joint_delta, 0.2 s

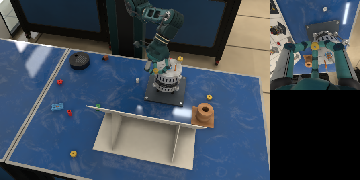R joints -46 31 82 -41 -104 -110, 454 290 176, 0 0 -100, -80 60 0, 23, tips 0 -21 151, 18 10 152, -16 9 151. Torso joints 776. Base. Camera 1214 387 981, -61 -16 -78, -24 97 -1

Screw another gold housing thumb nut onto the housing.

R518447593600629257499t500499500i500499500m500500500
